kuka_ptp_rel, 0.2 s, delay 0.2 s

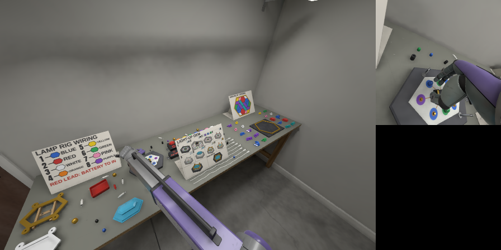R joints -34 84 228 -31 -62 59, 743 384 931, 0 0 -100, 96 -27 0, 27, tips 15 27 122, 24 69 123, 7 69 123, -8 31 78, -18 32 70. Torso joints 706. Base. Camera 43 154 1703, 80 -17 -57, -21 -98 0

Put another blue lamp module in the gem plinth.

PTP_REL {A1 -0.39, A2 0.38, A3 -7.9, A4 0.58, A5 0.32, A6 -1.58}
GRIP(26.8)
